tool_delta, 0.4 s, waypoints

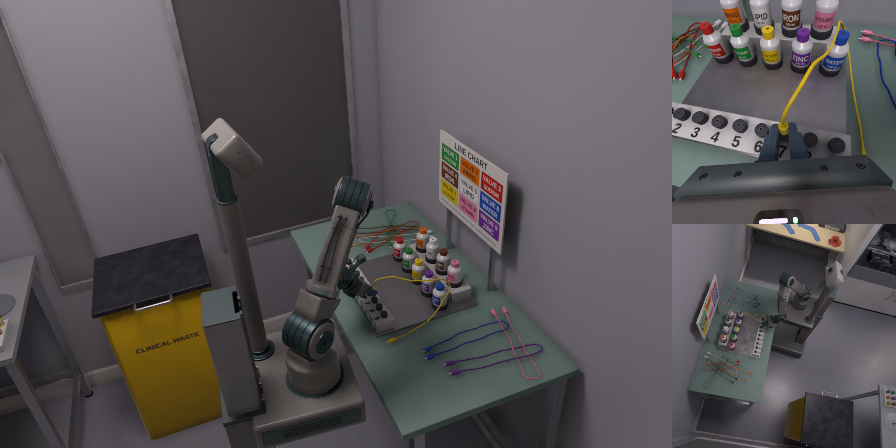R 23 1193 1468, 57 71 41, 58 0 -81, 13. Base. Camera 1295, -4 53 85, 100 9 0

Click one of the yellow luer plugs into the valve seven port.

R489500510500500500488 B500500500
